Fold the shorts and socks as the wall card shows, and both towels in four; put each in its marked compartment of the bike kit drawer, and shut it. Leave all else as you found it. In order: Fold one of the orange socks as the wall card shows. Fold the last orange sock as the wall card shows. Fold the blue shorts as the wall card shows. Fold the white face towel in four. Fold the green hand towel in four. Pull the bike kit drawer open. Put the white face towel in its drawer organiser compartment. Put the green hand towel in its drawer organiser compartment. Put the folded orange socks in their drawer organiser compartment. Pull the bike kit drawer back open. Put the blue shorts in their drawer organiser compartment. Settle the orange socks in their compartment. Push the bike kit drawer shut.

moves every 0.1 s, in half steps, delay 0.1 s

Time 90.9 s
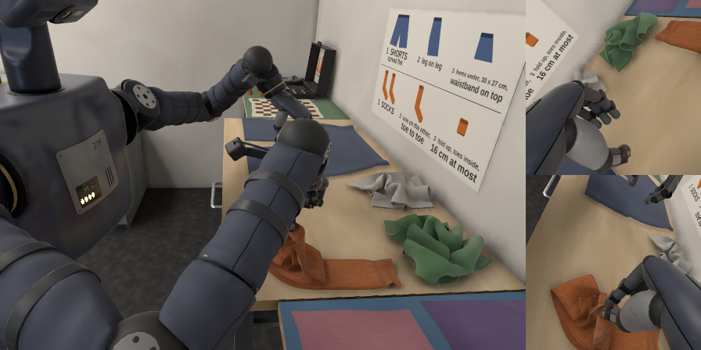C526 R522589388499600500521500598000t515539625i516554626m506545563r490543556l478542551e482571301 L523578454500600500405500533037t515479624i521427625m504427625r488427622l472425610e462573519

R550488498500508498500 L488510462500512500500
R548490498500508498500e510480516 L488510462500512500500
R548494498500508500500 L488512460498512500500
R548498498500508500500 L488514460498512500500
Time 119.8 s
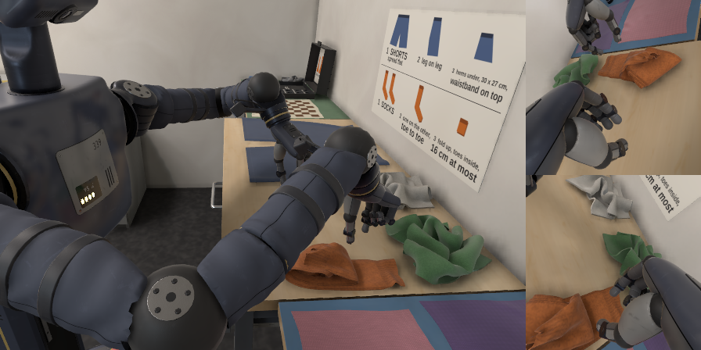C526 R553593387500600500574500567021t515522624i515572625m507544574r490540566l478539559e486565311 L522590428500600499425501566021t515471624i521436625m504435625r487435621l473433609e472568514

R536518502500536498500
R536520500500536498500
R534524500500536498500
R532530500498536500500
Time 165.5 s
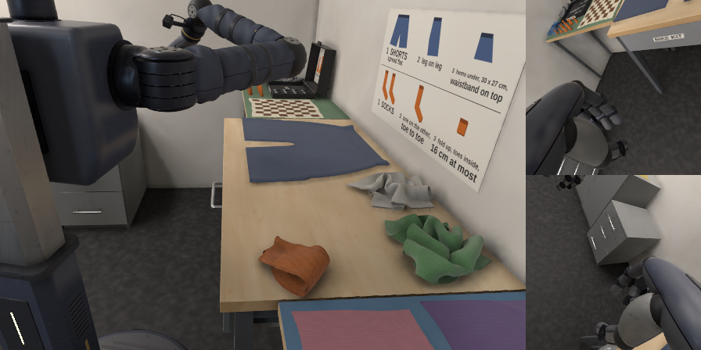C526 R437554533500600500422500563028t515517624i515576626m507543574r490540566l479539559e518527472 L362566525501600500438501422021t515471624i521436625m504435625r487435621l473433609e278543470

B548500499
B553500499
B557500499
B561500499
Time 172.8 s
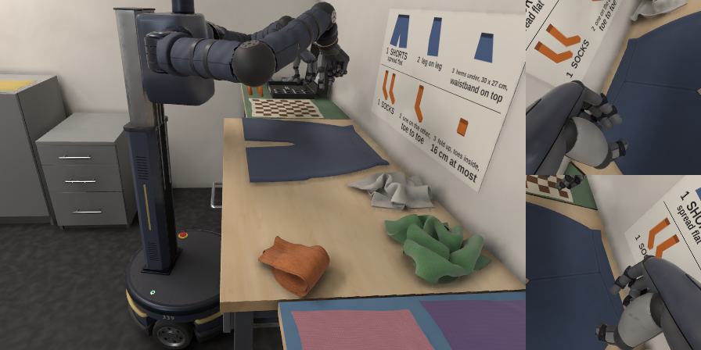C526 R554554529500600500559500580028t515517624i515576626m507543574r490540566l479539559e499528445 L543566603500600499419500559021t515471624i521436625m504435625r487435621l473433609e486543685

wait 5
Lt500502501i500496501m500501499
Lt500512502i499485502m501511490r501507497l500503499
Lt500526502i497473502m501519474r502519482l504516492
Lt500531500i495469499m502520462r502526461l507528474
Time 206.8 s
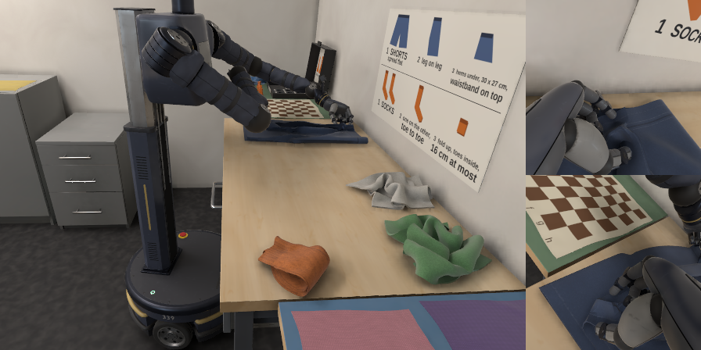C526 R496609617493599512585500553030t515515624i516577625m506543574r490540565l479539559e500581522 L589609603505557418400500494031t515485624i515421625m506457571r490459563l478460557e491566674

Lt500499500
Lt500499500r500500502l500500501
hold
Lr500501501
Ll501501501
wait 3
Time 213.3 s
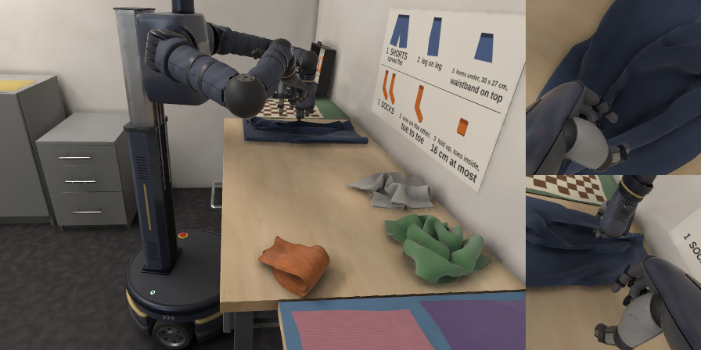C526 R525577541493600505560500580030t515515625i515578625m506543574r490540566l479539559e494544442 L543600602510582557514443581018t515476625i516430626m506457574r490460566l478461559e511545664

hold
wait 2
L500498502
hold
hold
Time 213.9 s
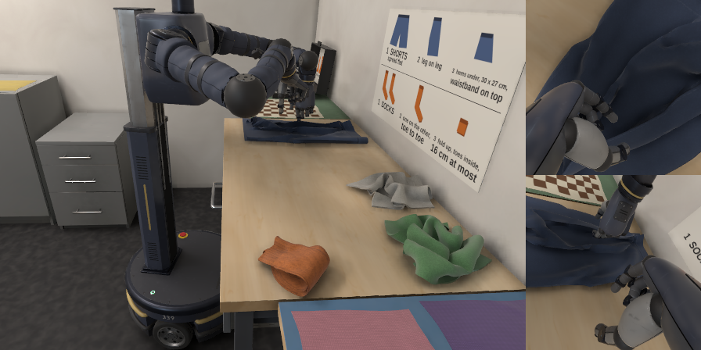C526 R525577541493600505560500580030t515515625i515578625m506543574r490540566l479539559e494544442 L543600602510582557514442581018t515476625i516430626m506457574r490460566l478461559e511545664

hold
L500506504
L500510508
L502516512
L502520514
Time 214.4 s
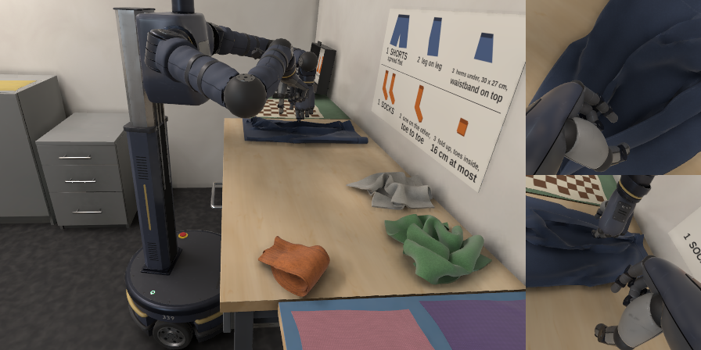C526 R525577541493600505560500580030t515515625i515578625m506543574r490540566l479539559e494544442 L543602603510582557513442580018t515476625i516430626m506457574r490460566l478461559e510546665

L502524516
L502522516
L502520514
L502518512
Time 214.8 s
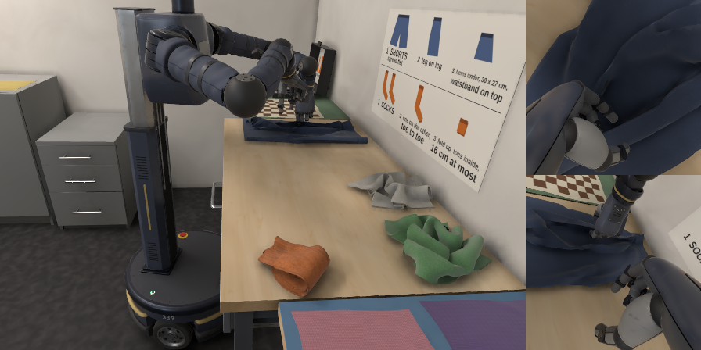C526 R525577541493600505560500580030t515515625i515578625m506543574r490540566l479539559e494544442 L544607607510582557513442580018t515476625i516430626m506457574r490460566l478461559e508547667

L502514510
L500510508
hold
hold
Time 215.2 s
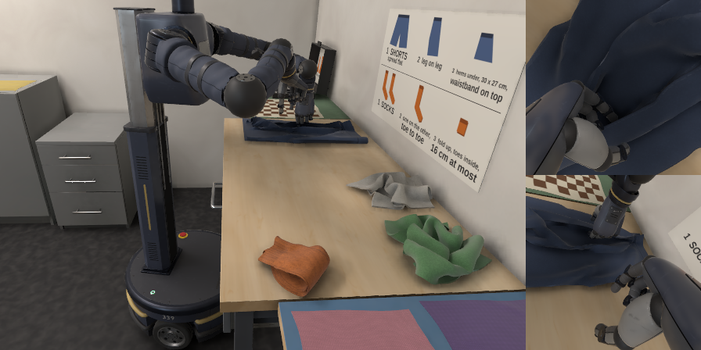C526 R525577541493600505560500580030t515515625i515578625m506543574r490540566l479539559e494544442 L544609609510582557513442580018t515476625i516430626m506457574r490460566l478461559e507548668

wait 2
Lt500498500i499503500
Lt500494500i500506500
Li500506500
Lt500495500i500507500
Lt500495500i500507500
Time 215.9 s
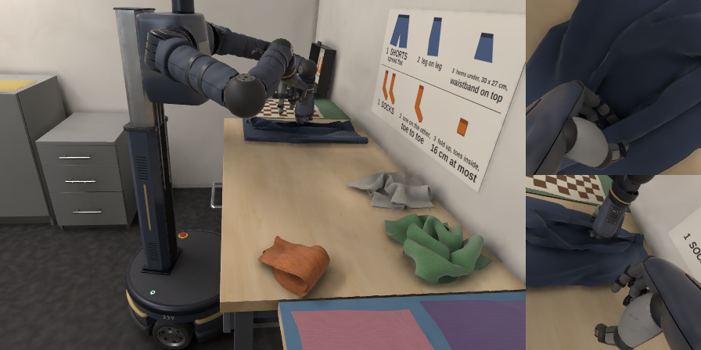C526 R525577541493600505560500580030t515515625i515578625m506543574r490540566l479539559e494544442 L544609609510582557514442581011t515472625i515434626m507457574r490460566l478461559e507548668

Lt500496500i501507500
Lt500495500i501507500
Lt500495500i501507500
Lt500495500i501507499
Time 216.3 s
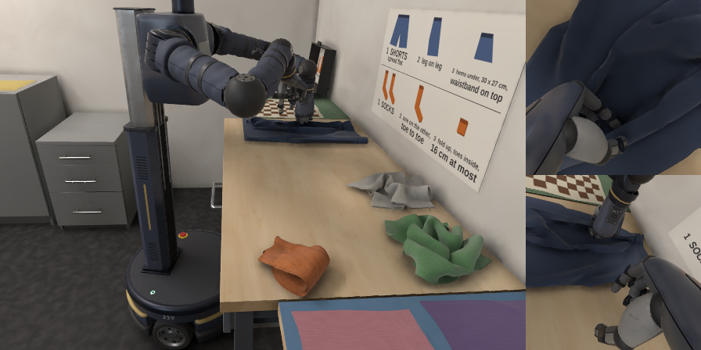C526 R525577541493600505560500580030t515515625i515578625m506543574r490540566l479539559e494544442 L544609609510582557514442581002t515467625i516442626m506457574r490460566l478461559e507548668

Lt500495500i501508498
Lt500495500i501506498
Lt500494500
Lt500492499
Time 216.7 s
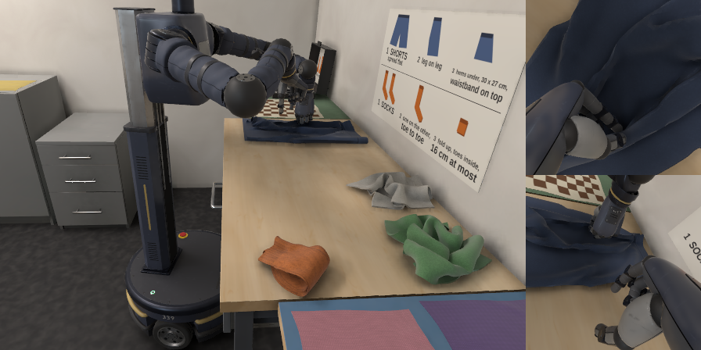C526 R525577541493600505560500580030t515515625i515578625m506543574r490540566l479539559e494544442 L544609609510582557514442581000t515463626i517448626m506457574r490460566l478461559e507548668

Lt500489497i501508498m500500499r500500499
Lt502479491i503519492m500500497r500500497l501499498
Lt504469485i506530485
Lt504468484i506531484m500500497r500500497l501500497
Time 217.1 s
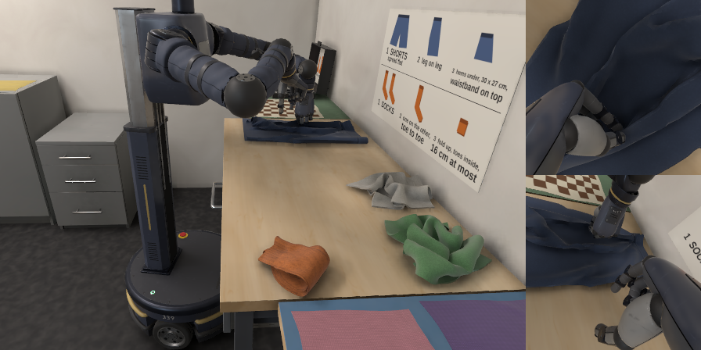C526 R525577541493600505560500580030t515515625i515578625m506543574r490540566l479539559e494544442 L544609609510582557514442581000t515460625i518448626m506456572r490460564l479460558e507548668

Li505530484m500500497r500500497l500500498
Lm500500497l500500498
Lm500500497r500500497l500500498
Lm500500497r500500497l500499498
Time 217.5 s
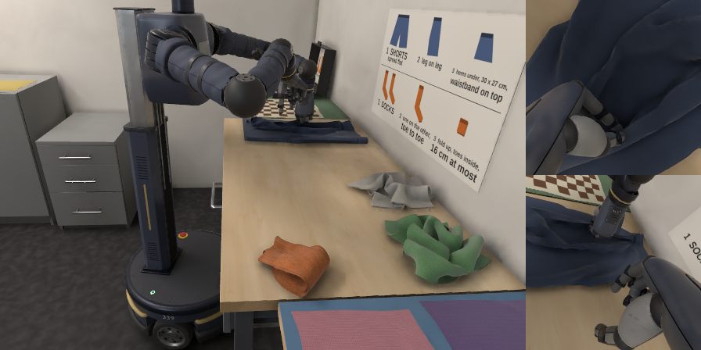C526 R525577541493600505560500580030t515515625i515578625m506543574r490540566l479539559e494544442 L544609609510582557514442580000t515460625i517449626m507456569r491460561l479460555e507548668

Lm500500497l500499498
L500498502496500502500m500500497r500499497l500499498
L502492506490500502500m500500497l500499498
L502488510482500502500m500499498l500499498
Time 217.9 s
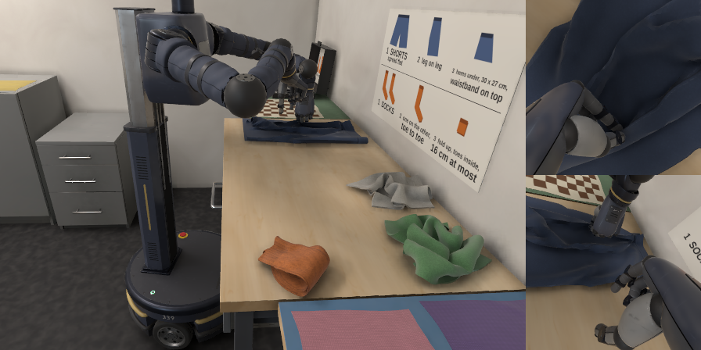C526 R525577541493600505560500580030t515515625i515578625m506543574r490540566l479539559e494544442 L544609609509584554514445582000t515460625i517449626m507456565r491459558l478459552e506548669

L502484514474500504500m500499498r499499499
L502484516472500506500
L502486518472500504500r499499499
L502488518472500504500r500499499
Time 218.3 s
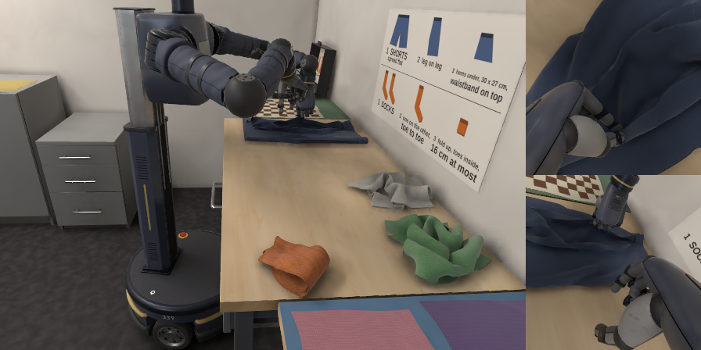C526 R525577541493600505560500580030t515515625i515578625m506543574r490540566l479539559e494544442 L545606611506592539516461591000t515460625i517449625m507455563r490458557l478458551e501547674

L502490518470500506500
L502492518470498506500r500499499
L502496520472498504500
L502498520472500504500
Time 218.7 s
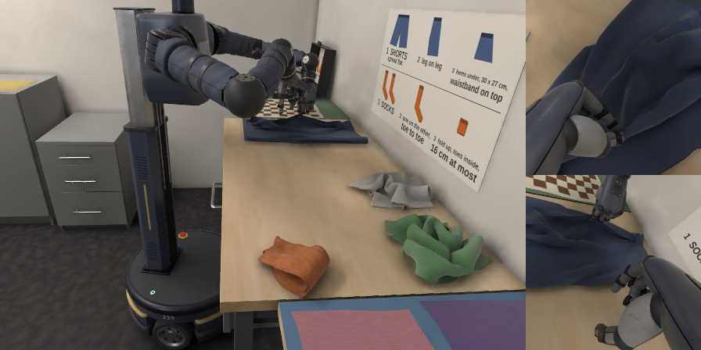C526 R525577541493600505560500580030t515515625i515578625m506543574r490540566l479539559e494544442 L545604614502598518516482597000t515460625i517449625m507455563r490457556l478458551e493547680

L502500520472498504500
L502502520472498504500
L502502520472498504500
L502504522472498504500
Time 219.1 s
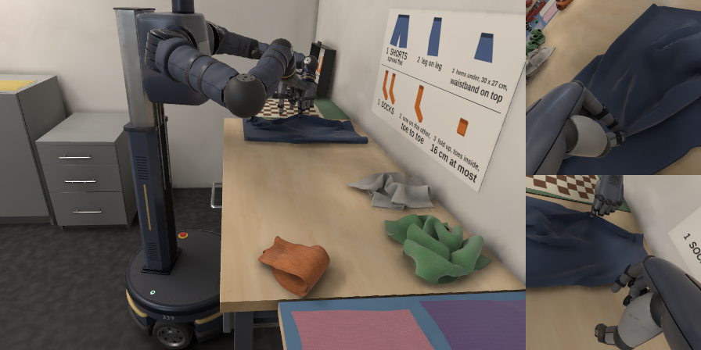C526 R525577541493600505560500580030t515515625i515578625m506543574r490540566l479539559e494544442 L545605618499600497516503599000t515461625i517449625m507455563r490457556l478458551e488547683

L502504522472498504500
L502504522470498504500
L502506522470496504500
L502510522472496504500e492508502
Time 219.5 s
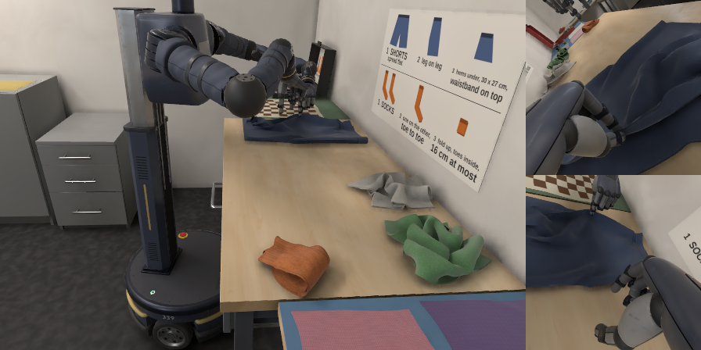C526 R525577541493600505560500580030t515515625i515578625m506543574r490540566l479539559e494544442 L546605622496597475513526596000t515461625i517449625m507455563r490457556l478458551e484549685

L502514524474498504500e498510498
L502518522474498502500
L500522520476500502500
L500520516480500502500
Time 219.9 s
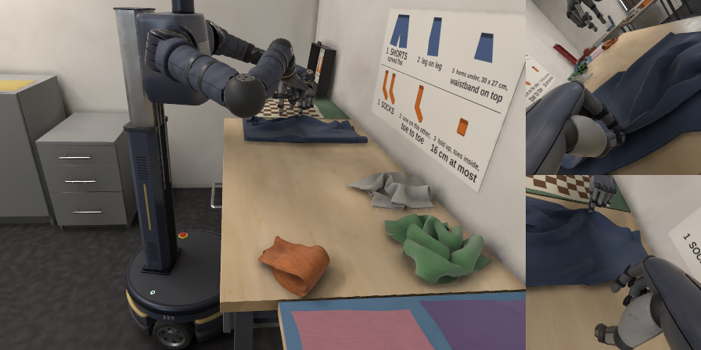C526 R525577541493600505560500580030t515515625i515578625m506543574r490540566l479539559e494544442 L546608626495589456511545589000t515461625i517449625m507455563r490457556l478458551e483552685

L502516512486498502500
L502508506
L498504502498500500500
L498500500
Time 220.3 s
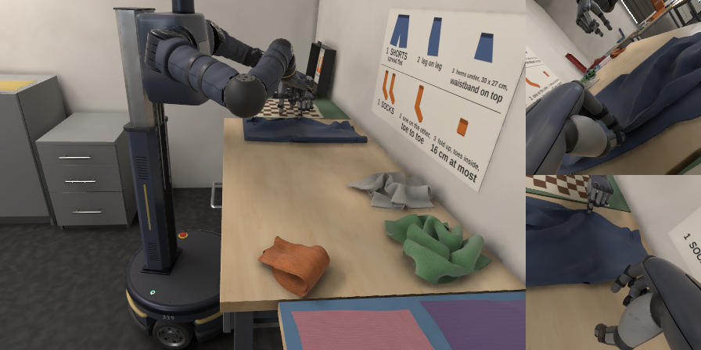C526 R525577541493600505560500580030t515515625i515578625m506543574r490540566l479539559e494544442 L547611628494585448509552585000t515461625i517449625m507455563r490457556l478458551e483555683

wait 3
Lt504469485i506528485
Lt502480491i503517492m500500503r500501502l500500501
Lt501501498i500495499m500501506r500501503l501501503
Lt500514499i498484500m500503509r500501506l501502507
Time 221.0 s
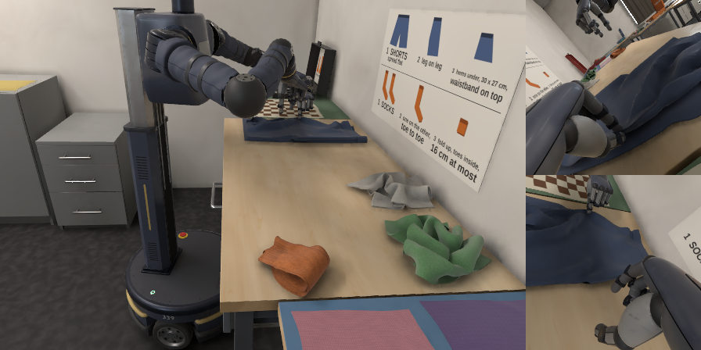C526 R525577541493600505560500580030t515515625i515578625m506543574r490540566l479539559e494544442 L546611628494585448510552585000t515461625i517448625m507456566r490458557l478459552e483555683

Lt500516500i498480500m500501508r500501505l500502504
Lt500515500i498483500m500500503
Lt500506500i499493500m500499502r500500502l500500502
Lt500501500i500499500m500499502r500500502
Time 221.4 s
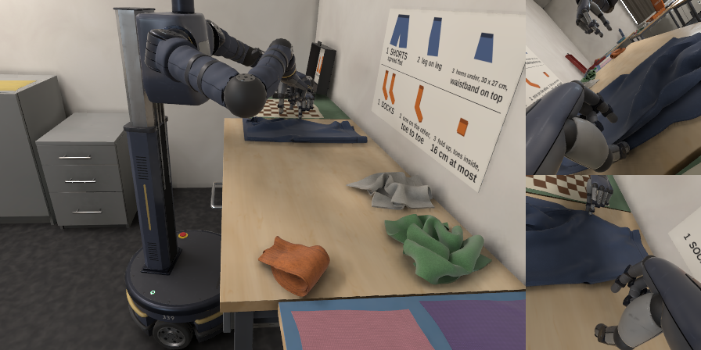C526 R525577541493600505560500580030t515515625i515578625m506543574r490540566l479539559e494544442 L546611628494585448510552585019t515477624i515429625m507457572r490459562l478461556e483555683

Lr500500502
Lr500500502l500500501
Li500501500
Lr500500502
Lr500501501l501501501
L500498502
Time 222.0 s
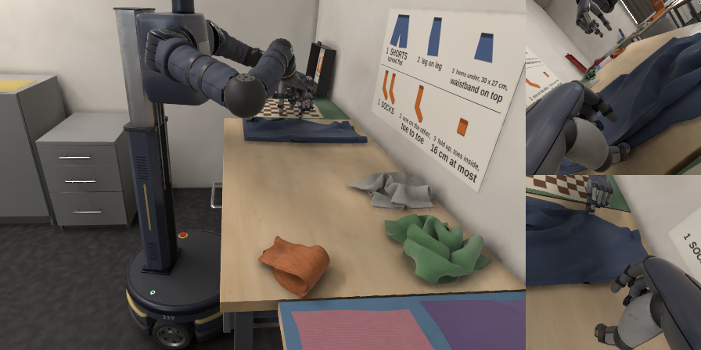C526 R525577541493600505560500580030t515515625i515578625m506543574r490540566l479539559e494544442 L546611628494585448510552585019t515477624i515430625m507456574r490459566l478460559e483555683

L500490514
L498478526502500500500
L492458528508498500500
L484442522516498500500
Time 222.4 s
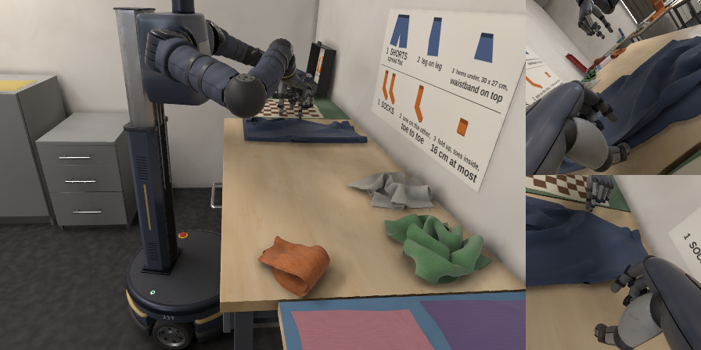C526 R525577541493600505560500580030t515515625i515578625m506543574r490540566l479539559e494544442 L546608632494586449509551585019t515477624i515430625m507456574r490460566l479461560e482554684

L472440514524496498500
L464446504526494498500
L458462498524494500500
L456478494524494500500
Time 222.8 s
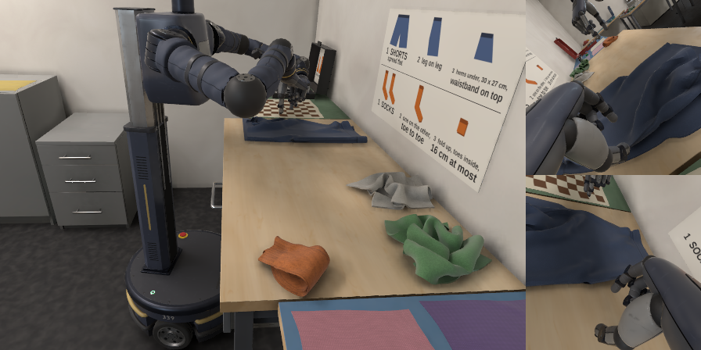C526 R525577541493600505560500580030t515515625i515578625m506543574r490540566l479539559e494544442 L540596635497593465507536593019t515477624i515430625m507456574r490460566l479461560e474543690

L448488492524494500500
L440490492522494500500
L432490490522494500500
L426492490522494500500
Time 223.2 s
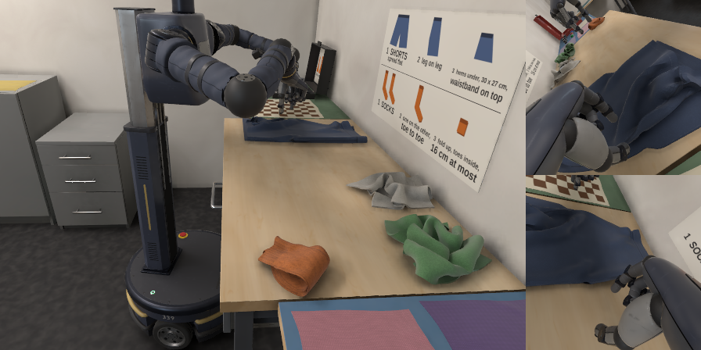C526 R525577541493600505560500580030t515515625i515578625m506543574r490540566l479539559e494544442 L528593634499598482502518598019t515477624i515430625m507456574r490460566l479461560e463534694

L426494490522494500500
L432496490518496500500e450462500
L444498492514498500500e460474498
L460500494510498500500
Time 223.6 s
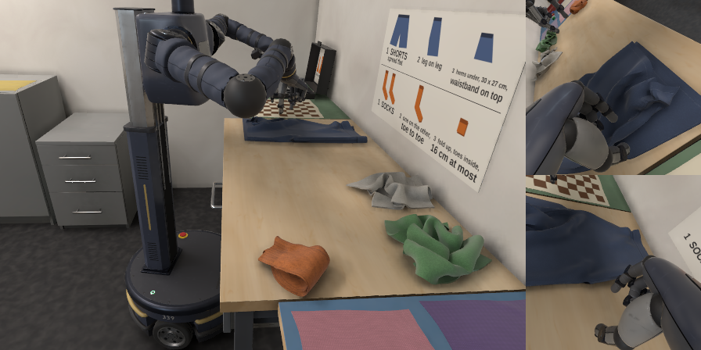C526 R525577541493600505560500580030t515515625i515578625m506543574r490540566l479539559e494544442 L513592632500600497499503600019t515477624i515430625m507456574r490460566l479461560e451523695

L480500498
hold
hold
hold
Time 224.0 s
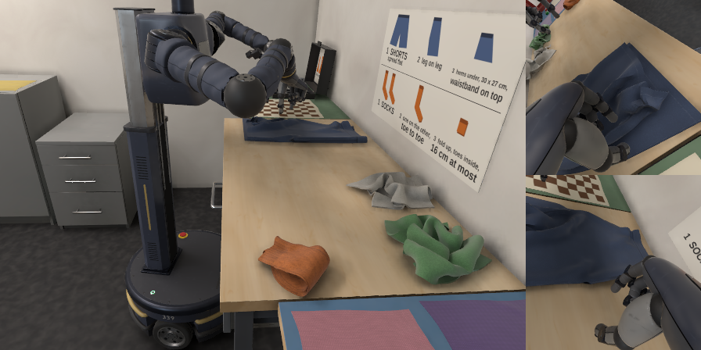C526 R525577541493600505560500580030t515515625i515578625m506543574r490540566l479539559e494544442 L509592632500600500498500600019t515477624i515430625m507456574r490460566l479461560e447520694

hold
L492500490500500502500t500497500i500503500
L484502478500500506500t500495499i500504499m500500499l500500499
L478504468500500508500t500498500i500502500m499500500l500499500
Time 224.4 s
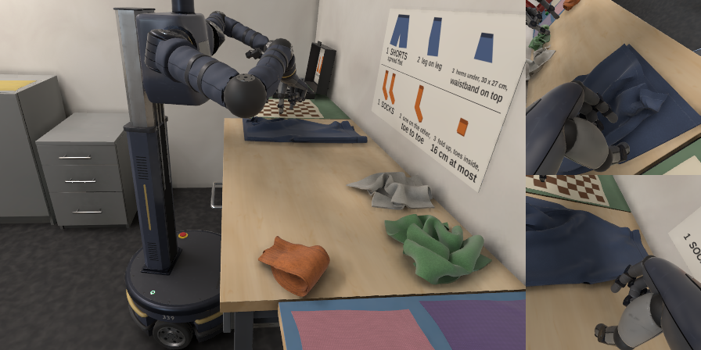C526 R525577541493600505560500580030t515515625i515578625m506543574r490540566l479539559e494544442 L508592631499600500498500600016t515475624i515431625m507456574r490460566l479461560e447520694

L476506462500500510500t500495499i500504499m500500499
L474510462500500512500t501490498i501510498m500500497r500500497l500499498
L474514464498500512500t500499500i500501500m500500501r500499500l500501500
L478516466498500512500t500496499i500504499m500500499r500499499l500500499
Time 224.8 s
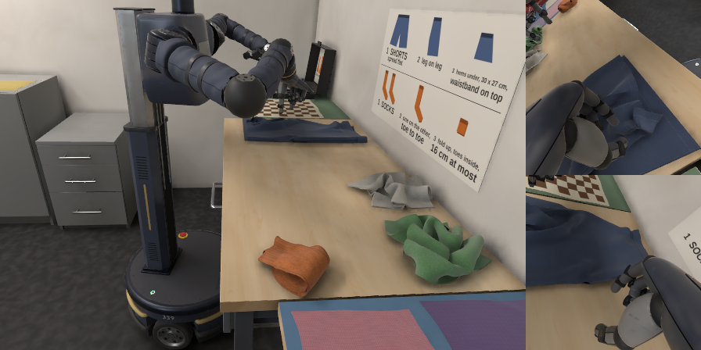C526 R525577541493600505560500580030t515515625i515578625m506543574r490540566l479539559e494544442 L502594623491600500498499600005t516467623i516438624m506456572r490460565l479460558e451523695

L480518470500500512500t499507502i499494502m500500502r500500502l500500501
L484520474500500512500
L486520478500500512500
L490522482500500512500t500502500
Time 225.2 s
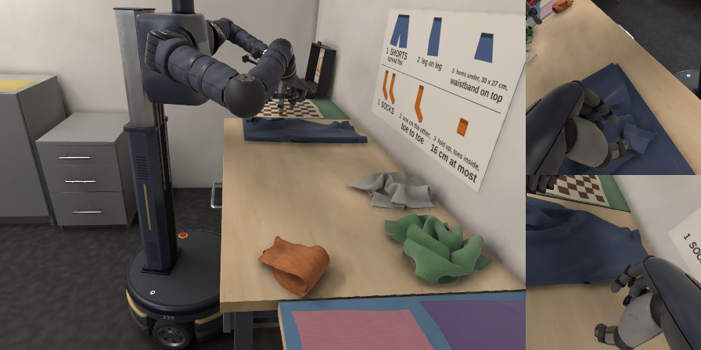C526 R525577541493600505560500580030t515515625i515578625m506543574r490540566l479539559e494544442 L498598617482598500498500600013t515473625i515433626m507456574r490460566l478461559e456527695

L492524486500500510500
L496528490
L496530492
L496534494
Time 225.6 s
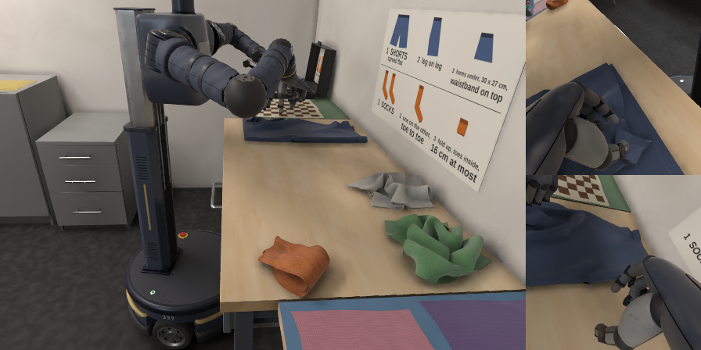C526 R525577541493600505560500580030t515515625i515578625m506543574r490540566l479539559e494544442 L496604614476597500498499600014t515474624i515433626m507456574r490460566l478461559e461532694

L498534496
L500528498
L498518500
L498510500
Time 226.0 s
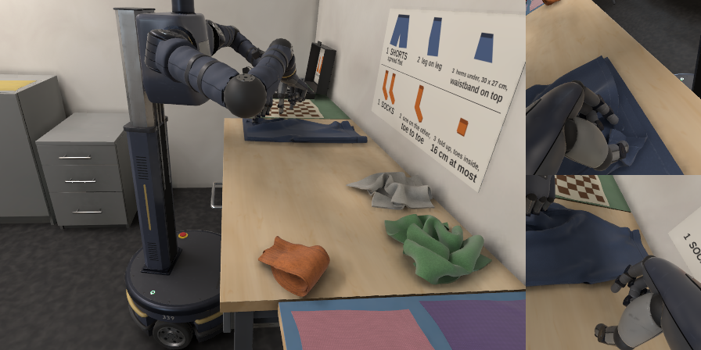C526 R525577541493600505560500580030t515515625i515578625m506543574r490540566l479539559e494544442 L495611613476597500498499600014t515474624i515433626m507456574r490460566l478461559e463536694

hold
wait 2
Lt500495500i500506500
hold
Lt500495500i500507500
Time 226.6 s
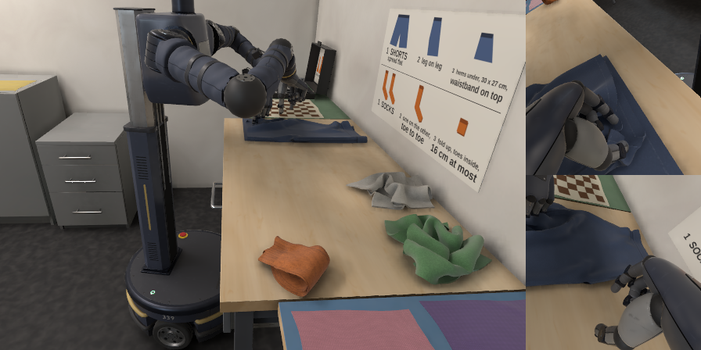C526 R525577541493600505560500580030t515515625i515578625m506543574r490540566l479539559e494544442 L495611613476597500498499600013t515473624i515434626m507456574r490460566l478461559e463536694

Lt500496500i501507500
Lt500496500i501506500
Lt500496500i501507500
Lt500495500i501507499
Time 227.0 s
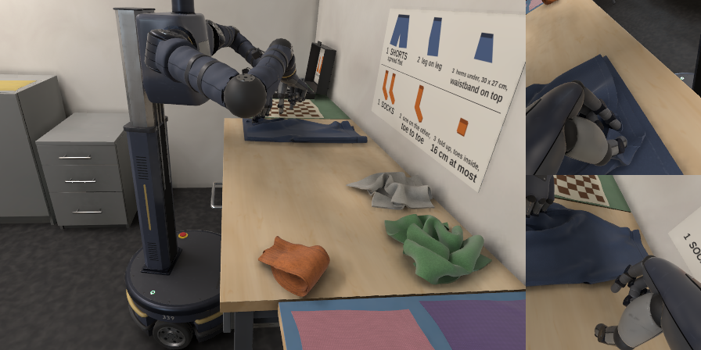C526 R525577541493600505560500580030t515515625i515578625m506543574r490540566l479539559e494544442 L495611613476597500498499600002t515467624i516443626m506456574r490460566l478461559e463536694

Lt500495500i501507499
Lt500495500i501506498
Lt500494500
Li500502499
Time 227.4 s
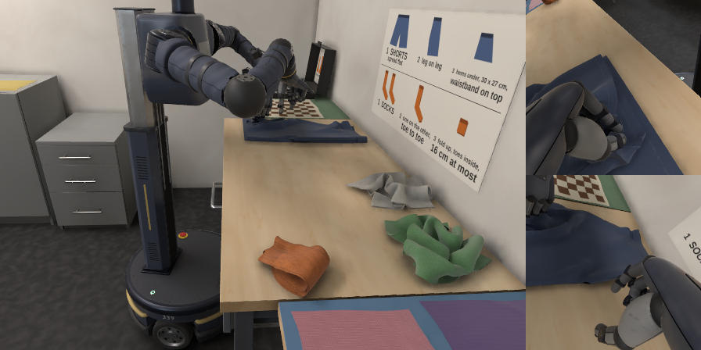C526 R525577541493600505560500580030t515515625i515578625m506543574r490540566l479539559e494544442 L495611613476597500498499600000t515464625i517450625m506456574r490460566l478461559e463536694

Lt502484495i502512495m500500499r500500499
Lt503473489i504522489m500500497r500500497l501500497
Lt505466484i506528484
Lm500500497r500500497
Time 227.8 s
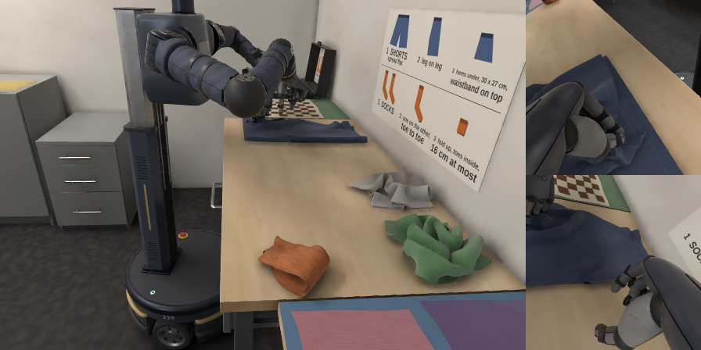C526 R525577541493600505560500580030t515515625i515578625m506543574r490540566l479539559e494544442 L495611613476597500498499600000t513462625i518455623m506456573r490460565l479461559e463536694

Lt508467485m500500497r500500497l500500498
Lt510475488i504518488m500500497r500500497l500500498
Lt509481490i503514490m500500497r500500497l500499498
Lm500500497r500500497l501499498
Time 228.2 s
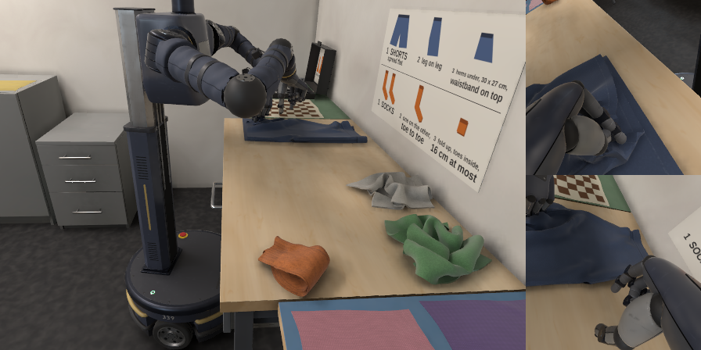C526 R525577541493600505560500580030t515515625i515578625m506543574r490540566l479539559e494544442 L495611613476597500498499600000t509449620i520466619m506456570r490460561l479460555e463536694

Lm500500497l500499498
L500498500498498502500i503513491m500500497r500499497l500499498
L500492502496498500500m500500497l500499498
L498486506494498500500m500500497
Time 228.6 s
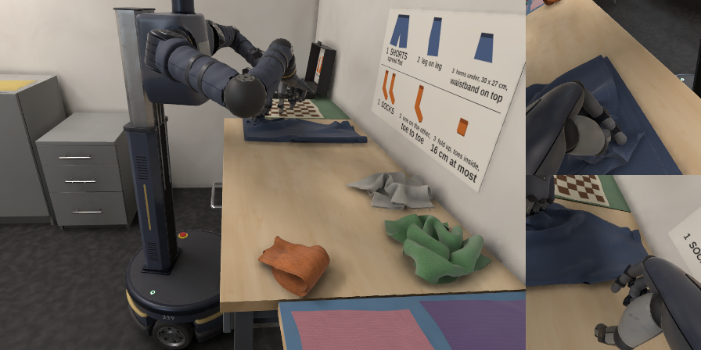C526 R525577541493600505560500580030t515515625i515578625m506543574r490540566l479539559e494544442 L495611613476597499497501600000t509448619i520466618m506455566r490459557l479459552e462535694

L496478510490496500500m500500497r499499499l500499499
L494476514488494500500
L492478514488494500500m500500498r499498499
L490484514488494500500
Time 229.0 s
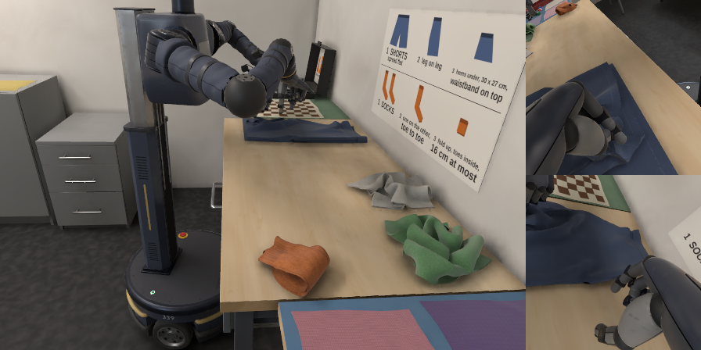C526 R525577541493600505560500580030t515515625i515578625m506543574r490540566l479539559e494544442 L494606615476597491494508600000t509448619i520466618m506455564r490459556l478458551e458530695

L492488516486494498500
L492494518486494498500t506504502i498490505m500500499r500499499
L490498520486494498500t506507503i498487506r500499500
L488500520488494498500t506508503i499486506m500501502r500501502l501501502
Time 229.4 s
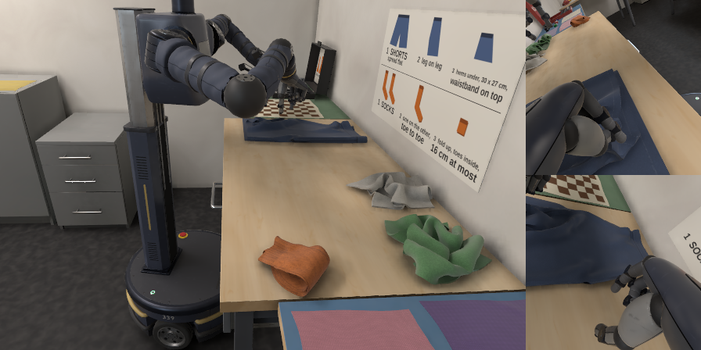C526 R525577541493600505560500580030t515515625i515578625m506543574r490540566l479539559e494544442 L492604619478595479489519598000t508450620i519462621m506455563r490457556l478458551e451522695

L486502522488494496500t506508503i499488504m500502506r500502505l501502504
L486504524486494496500t506506503m500502507r500502506l501502505
L486506524486494496500i500491503m500501506r500501505l500502504
L486506522488496496500t505505502
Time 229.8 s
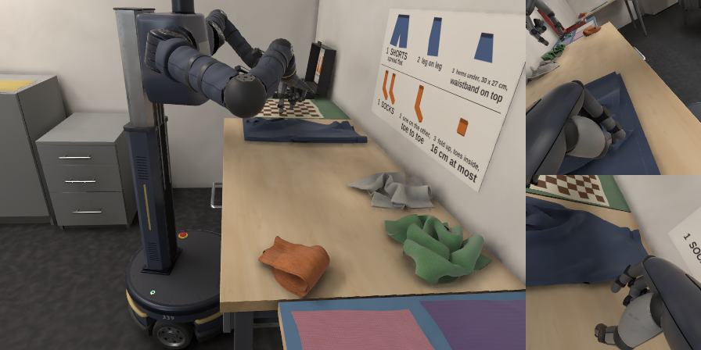C526 R525577541493600505560500580030t515515625i515578625m506543574r490540566l479539559e494544442 L490605623482594470486528595000t508452621i519459622m506457569r490459561l479460555e448519694

L486508520488496496500t505506502i500490504m500500502r500500502l500500502
L488510518488494496500
L490512518488494496500t505505502i501491503m500500501
L490514516488494496500t504503501
